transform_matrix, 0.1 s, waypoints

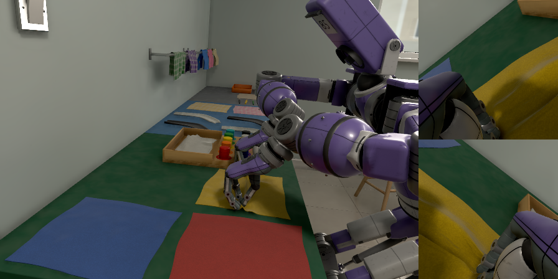R 462 56 16, 3 0 -100, 100 0 3, 0, tips 15 35 123, 21 47 124, 4 44 123, -12 47 122. L 470 249 16, 3 -1 -100, -100 8 -3, 0, tips 15 -35 122, 20 -42 123, 5 -47 125, -13 -47 122. Base. Camera 460 949 385, 13 -95 -29, -99 -15 6
right matrix: -0.004 1.000 0.027 0.462 1.000 0.004 -0.003 0.056 -0.003 0.027 -1.000 0.016; gripper: 0.000; thumb: 0.015 0.035 0.123; index: 0.021 0.047 0.124; middle: 0.004 0.044 0.123; ring: -0.012 0.047 0.122
left matrix: -0.081 -0.996 0.028 0.470 -0.997 0.081 -0.006 0.249 0.004 -0.028 -1.000 0.016; gripper: 0.000; thumb: 0.015 -0.035 0.122; index: 0.020 -0.042 0.123; middle: 0.005 -0.047 0.125; ring: -0.013 -0.047 0.122
base: 0.000 0.000 0.000

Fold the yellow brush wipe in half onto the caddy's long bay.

right matrix: -0.002 1.000 0.024 0.462 1.000 0.003 -0.003 0.056 -0.003 0.024 -1.000 0.021; thumb: 0.020 0.073 0.103; index: 0.018 0.023 0.111; middle: 0.006 0.035 0.118
left matrix: -0.081 -0.996 0.027 0.470 -0.997 0.081 -0.007 0.249 0.004 -0.027 -1.000 0.020; thumb: 0.021 -0.071 0.103; index: 0.018 -0.024 0.111; middle: 0.005 -0.034 0.118
